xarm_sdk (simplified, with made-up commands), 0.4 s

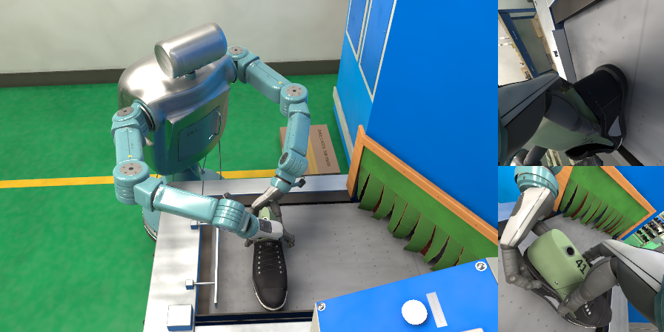R 701 -203 121, -10 8 -99, 68 73 -2, 96, tips 15 -12 123, 21 105 124, 4 106 125. L 660 -163 87, 62 -56 -55, 78 55 30, 66, tips 19 -8 127, 20 -93 128, 5 -86 126. Camera 1135 -700 1135, -49 49 -73, 73 69 -3
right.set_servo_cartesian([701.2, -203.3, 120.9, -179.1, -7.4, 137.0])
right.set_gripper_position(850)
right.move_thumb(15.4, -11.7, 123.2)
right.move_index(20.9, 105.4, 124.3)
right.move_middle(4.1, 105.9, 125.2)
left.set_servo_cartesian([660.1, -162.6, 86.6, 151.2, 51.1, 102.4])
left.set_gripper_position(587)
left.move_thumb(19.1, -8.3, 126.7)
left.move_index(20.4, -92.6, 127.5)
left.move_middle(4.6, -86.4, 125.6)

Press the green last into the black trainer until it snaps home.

right.set_servo_cartesian([711.7, -213.5, 99.0, -179.8, -12.7, 137.5])
right.move_thumb(15.5, -12.0, 123.3)
right.move_index(20.8, 105.6, 124.3)
right.move_middle(4.6, 106.1, 125.3)
left.set_servo_cartesian([663.4, -167.4, 81.2, 152.1, 50.5, 101.9])
left.set_gripper_position(455)
left.move_thumb(18.2, -45.9, 122.4)
left.move_index(19.8, -67.9, 128.8)
left.move_middle(4.8, -73.7, 123.5)
